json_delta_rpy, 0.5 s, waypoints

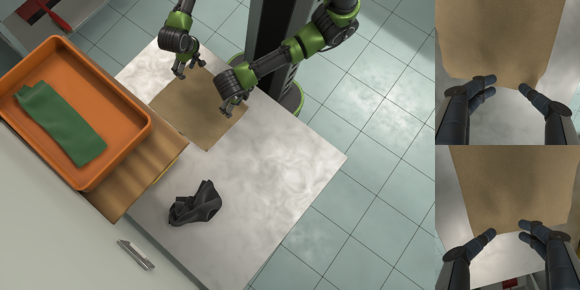R 311 -112 883, 18 1 -98, 98 0 18, 37, tips 0 -28 145, 12 26 146, -12 26 146. L 311 111 882, 17 0 -99, -99 0 -17, 37, tips 0 27 145, 12 -26 146, -12 -27 147. Base. Camera 729 413 2141, -21 -19 -96, -66 75 0

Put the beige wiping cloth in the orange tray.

{"right": {"position": {"x": 3.2, "y": 0.1, "z": -25.7}, "rotation": {"roll": -0.3, "pitch": 5.8, "yaw": -0.5}, "grip": 0.32, "thumb": {"thumb_x": 0.0, "thumb_y": -2.0, "thumb_z": 0.0}, "index": {"index_x": 0.0, "index_y": 2.0, "index_z": 0.0}, "middle": {"middle_x": 0.0, "middle_y": 2.0, "middle_z": 0.0}}, "left": {"position": {"x": 5.1, "y": 0.0, "z": -25.7}, "rotation": {"roll": 0.0, "pitch": 5.5, "yaw": 0.0}, "grip": 0.32, "thumb": {"thumb_x": 0.0, "thumb_y": 2.0, "thumb_z": 0.0}, "index": {"index_x": 0.0, "index_y": -2.0, "index_z": 0.0}, "middle": {"middle_x": 0.0, "middle_y": -2.0, "middle_z": 0.0}}}
